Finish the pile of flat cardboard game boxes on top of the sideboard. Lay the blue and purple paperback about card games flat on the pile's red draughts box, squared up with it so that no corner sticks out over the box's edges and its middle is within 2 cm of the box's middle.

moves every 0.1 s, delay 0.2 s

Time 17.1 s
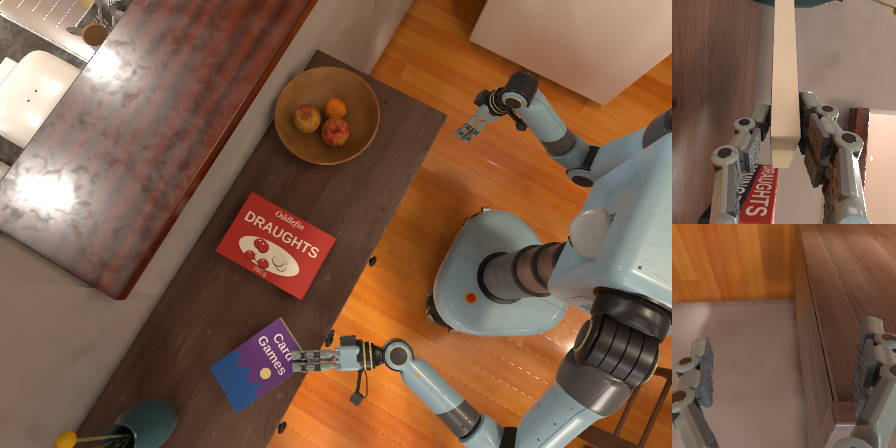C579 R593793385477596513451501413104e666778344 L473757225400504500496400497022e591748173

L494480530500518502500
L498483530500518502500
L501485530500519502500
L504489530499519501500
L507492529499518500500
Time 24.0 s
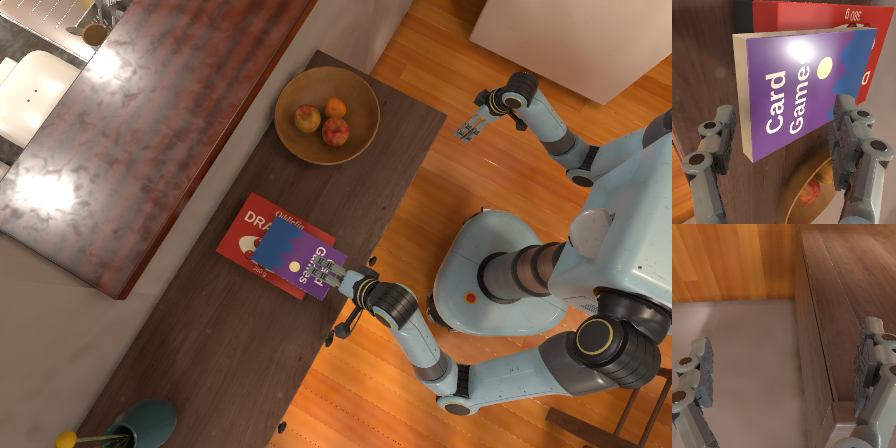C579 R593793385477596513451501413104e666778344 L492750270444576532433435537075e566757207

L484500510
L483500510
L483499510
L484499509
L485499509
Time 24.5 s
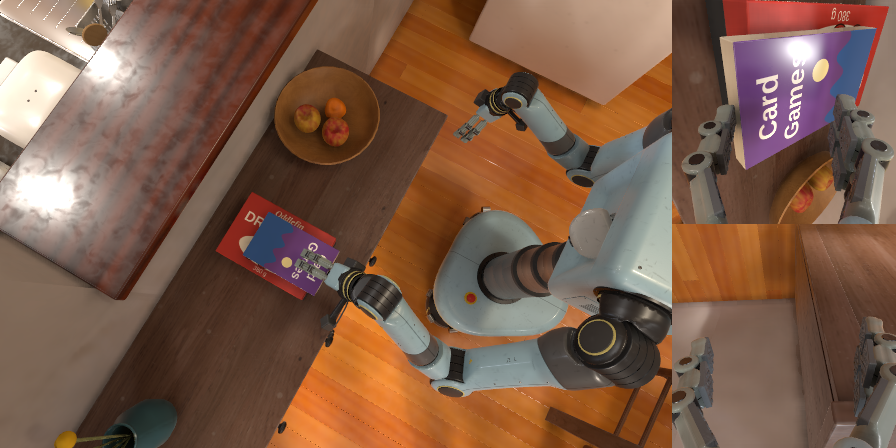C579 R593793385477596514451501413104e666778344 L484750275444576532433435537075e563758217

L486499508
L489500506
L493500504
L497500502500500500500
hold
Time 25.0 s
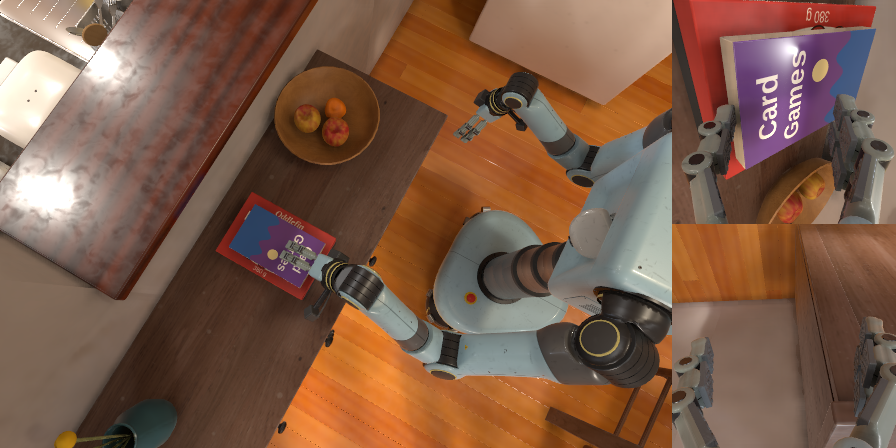C579 R593793385477596513451501413104e666778344 L477750279444576532433435537075e560757226

hold
hold
L506494497
L513487493500500500529
L524478488
L533472484
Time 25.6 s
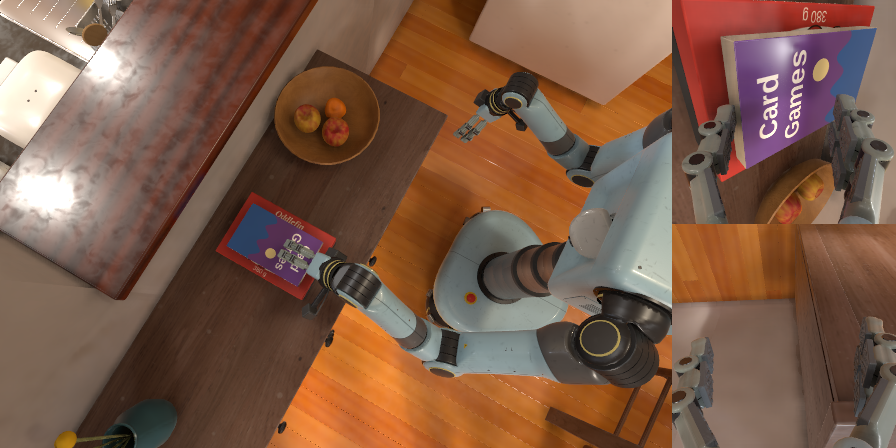C579 R593794385477597513451501413104e666778344 L477748279444576532433435537076e559757225

L538468482
L538467482
L537469483
L535472484
L527478488
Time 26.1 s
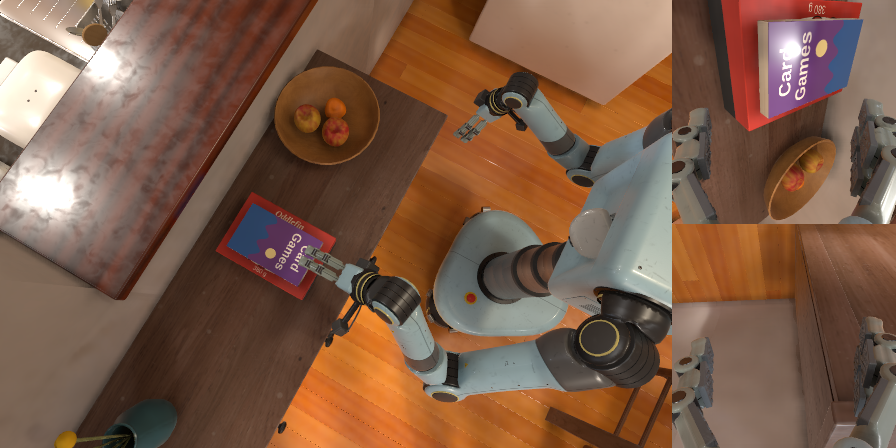C579 R593793385477597513451501413104e666778344 L493735271443576532434435537104e558752213

L517486492
L508493497
hold
hold
hold
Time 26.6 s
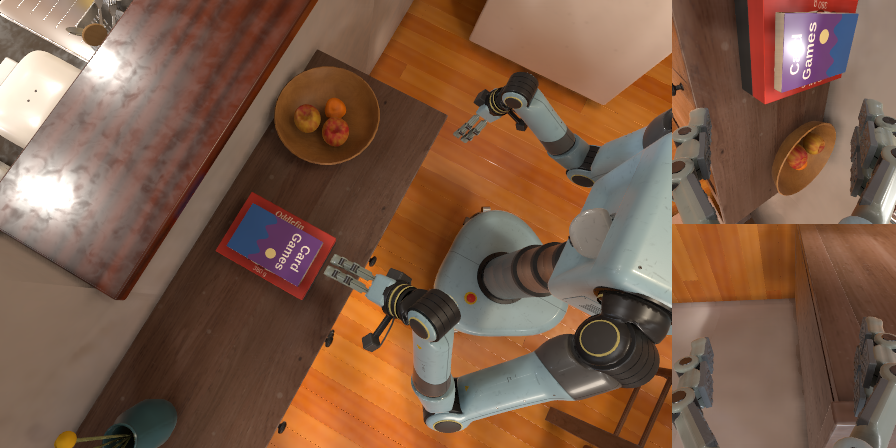C579 R593793385477596513451501413104e666778344 L505725266443576532434435537104e555744201

hold
hold
hold
hold
hold
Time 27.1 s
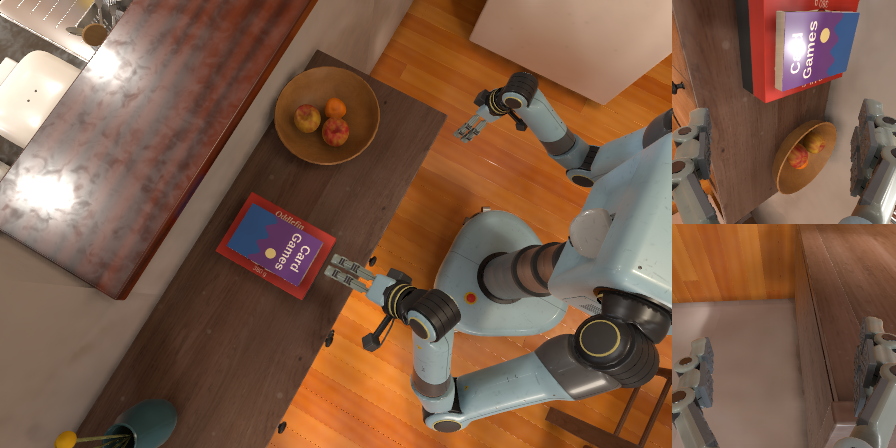C579 R593793385477596513451501413104e666778344 L505725266444576532433436537104e555744202

hold
hold
hold
hold
hold
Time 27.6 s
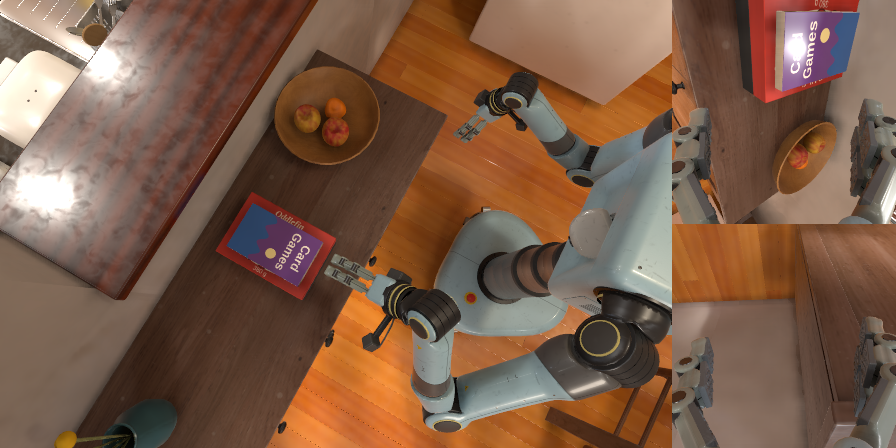C579 R593793385477596513451501413104e666778344 L505725266444576532433436537104e555744202

done
